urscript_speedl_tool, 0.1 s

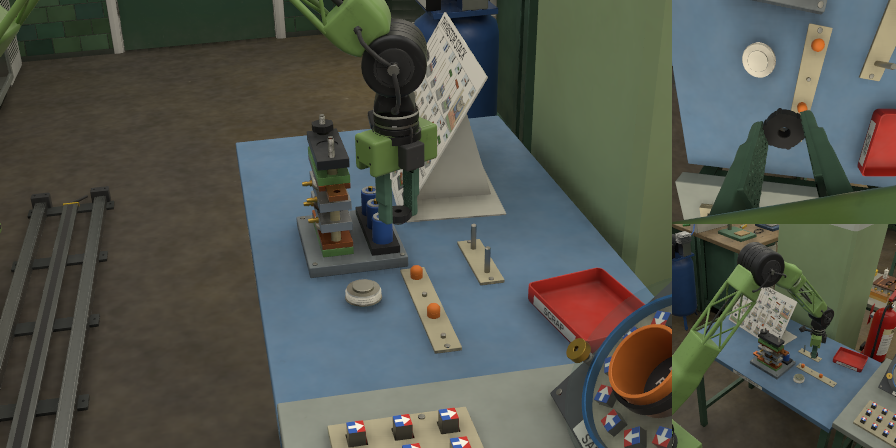R 60 635 1227, 0 100 0, 84 0 54, 34. Base. Camera 793, -2 46 89, 100 5 0

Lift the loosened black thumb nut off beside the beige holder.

speedl(in_tool([-0.132, 0.011, 0.106, 0.00, -0.02, 0.69]), a=5)
rq_move(255)
set_base([0.000, 0.000, 0.00])
